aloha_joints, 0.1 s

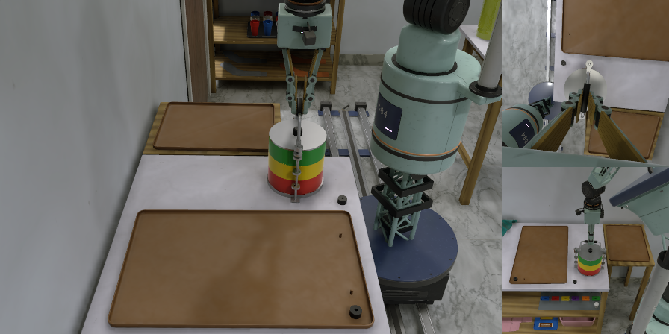R joints -17 21 130 0 30 -46, 545 159 245, -1 -1 -100, 90 -44 -1, 14. Torso joints 149. Base. Camera 1088 1148 867, -31 -75 -59, -92 38 0
[-0.300, 0.360, 2.263, -0.003, 0.531, -0.809, 0.08, 0.149, 0.000, 0.000, 0.000]

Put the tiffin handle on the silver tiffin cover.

[-0.299, 0.365, 2.270, -0.003, 0.519, -0.809, 0.00, 0.149, 0.000, 0.000, 0.000]
